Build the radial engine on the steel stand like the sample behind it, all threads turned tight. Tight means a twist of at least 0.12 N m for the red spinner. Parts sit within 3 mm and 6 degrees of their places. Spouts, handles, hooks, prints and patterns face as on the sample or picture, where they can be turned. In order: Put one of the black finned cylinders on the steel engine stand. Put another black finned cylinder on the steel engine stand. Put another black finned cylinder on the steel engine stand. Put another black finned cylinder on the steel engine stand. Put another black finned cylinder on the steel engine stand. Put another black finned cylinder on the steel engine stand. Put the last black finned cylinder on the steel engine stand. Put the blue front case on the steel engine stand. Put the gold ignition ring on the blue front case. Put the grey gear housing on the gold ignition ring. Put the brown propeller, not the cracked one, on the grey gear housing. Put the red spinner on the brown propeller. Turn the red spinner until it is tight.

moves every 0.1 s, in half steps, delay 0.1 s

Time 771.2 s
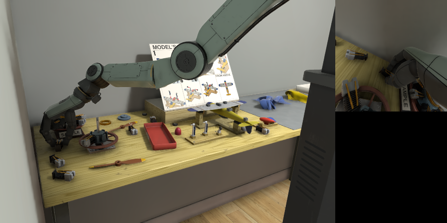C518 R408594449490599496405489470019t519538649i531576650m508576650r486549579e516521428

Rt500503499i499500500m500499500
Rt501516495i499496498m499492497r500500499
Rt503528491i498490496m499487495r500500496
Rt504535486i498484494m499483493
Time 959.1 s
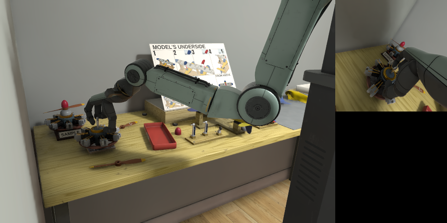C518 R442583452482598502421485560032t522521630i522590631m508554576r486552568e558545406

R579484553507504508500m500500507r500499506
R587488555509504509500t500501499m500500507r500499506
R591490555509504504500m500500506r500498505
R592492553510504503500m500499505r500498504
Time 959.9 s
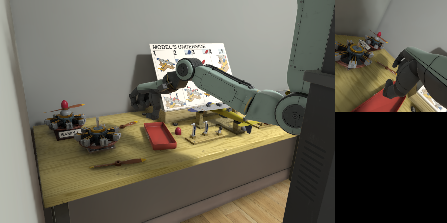C518 R479577475475596515426471561029t522523629i522590630m508552589r487548579e581547395

R598498540504504493500
R597498539504504493500
R597498538504504493500
R601498535504504493500
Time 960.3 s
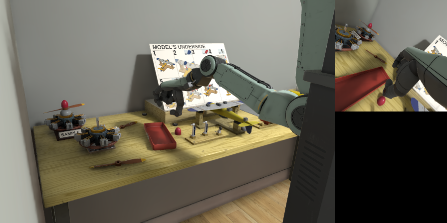C518 R501576484478596518428471563029t522523629i522590630m508553590r487548580e584546388

R601500530504504493500
R602500529502504492500
R604502525500504491500
R605502523498504490500
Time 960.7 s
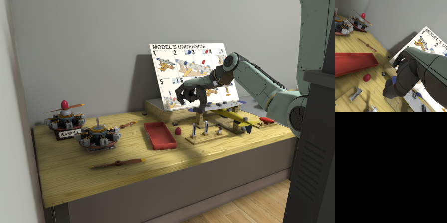C518 R521575491482596521428472564029t522523629i522590630m508553590r487548580e582545383

R603502522496506491500
R604502521492506489500
R606502517487504489500
R605502514485504490500
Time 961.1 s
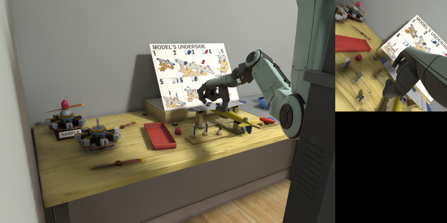C518 R544576496487597520429477567029t522523629i522590630m508553590r487548580e577546385

R606504513484504492500
R602506511481504493500
R592508508483504494500
R575514506487502496500
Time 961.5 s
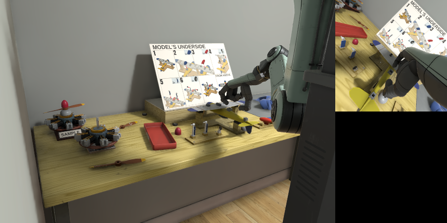C518 R568576498493599510430488570029t522523629i522590630m508553590r487548580e577547396

R547528504491502496500
R521544504
R506560501
R500560500498500499500
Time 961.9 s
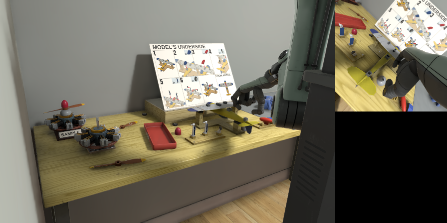C518 R582583499495600502431495572029t522523629i522590630m508553590r487548580e579547401

R500544500
R500526500
hold
hold
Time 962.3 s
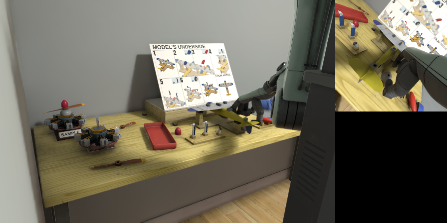C518 R582593499495600501431496572029t522523629i522590630m508553590r487548580e578547400

hold
hold
hold
R502510501501500498500
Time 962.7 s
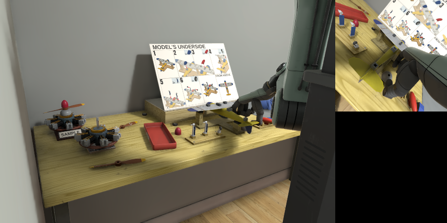C518 R582593499496600502431496572029t522523629i522590630m508553590r487548580e578547400

R502520501
R500524500499498497500
R500522500500498496500
R500518500
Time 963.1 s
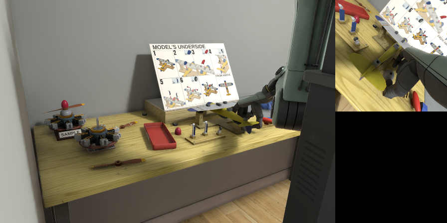C518 R582597499497600502430497572029t522523629i522590630m508553590r487548580e578547400

R500514500
R500508500
hold
hold
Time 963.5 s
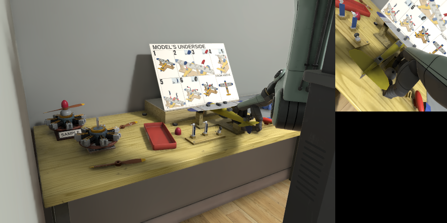C518 R582600499498600502430497572029t522523629i522590630m508553590r487548580e578547399

hold
R500502500t500503500i500497500
Rt501504500i501495500
R500502500i501495500
Rt501504500i501495500
Rt500504500i500495500
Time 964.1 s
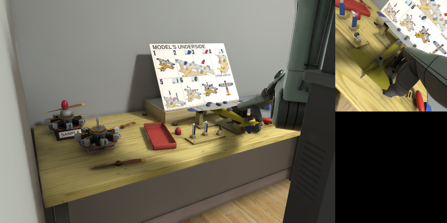C518 R582600499498600502430497572025t522526629i522586630m508553590r487548580e578547399

Rt500502500i500498500
Rt500501499i500498499m500500499r500500499
Rt500504498i501495498m500499496r500500497
R500492500t500508497i501492497r500500496
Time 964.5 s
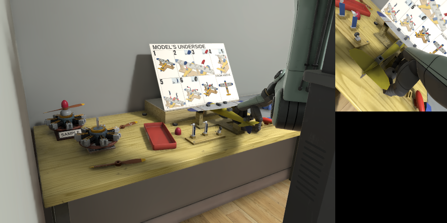C518 R582600499498600502430497572021t522527629i523583630m508553589r487548579e578547399

R500480500m500500496r500500496
R500460500t501509498i501491497m500500496r500500497
R499440502m500500496r500500497
R497432501499500502500m500500496r500501497
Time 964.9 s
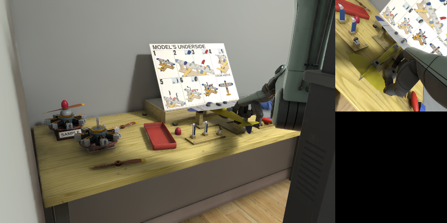C518 R582594499498600502430497572019t522529629i523582630m508552583r487548574e578547399

R494434499m500500496r500501497
R474440498504502502500m500500496r500501497
R450448497506504501500
R428456493511506501500m500501498r500501497
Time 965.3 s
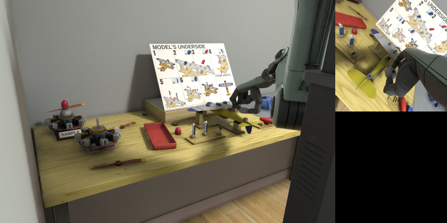C518 R578579499498600504431495573019t522529629i523582630m508552578r487550570e578547400

R412462492514508503500
R403468492517508506500
R402474491515506510500m500501499r500501499
R402478487513506511500
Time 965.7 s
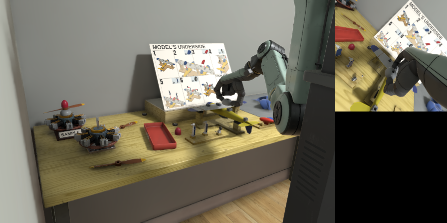C518 R558571497496599514436486575019t522529629i523582630m508553577r486550568e576546390

R401482484511506510500
R403486483508504511500
R403488483505504512500
R404490481501506512500
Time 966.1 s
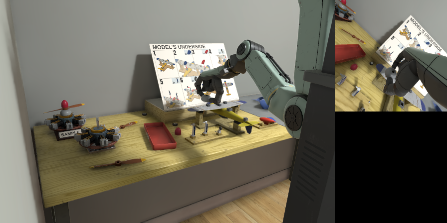C518 R536567494490597521440477577020t522529629i523582630m508554576r486551567e580545382

R404492477499504511500
R403492474498504508500
R403494471496504507500
R403496470496504509500
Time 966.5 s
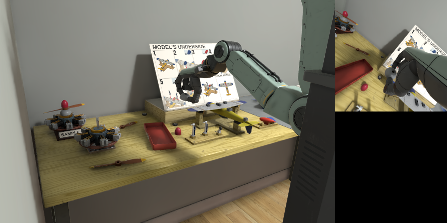C518 R515565489485597521445474579020t522529629i523582630m508554576r486551567e585546385

R404496468496504509500
R403496465496504507500
R404498463495504506500
R406500460493504505500
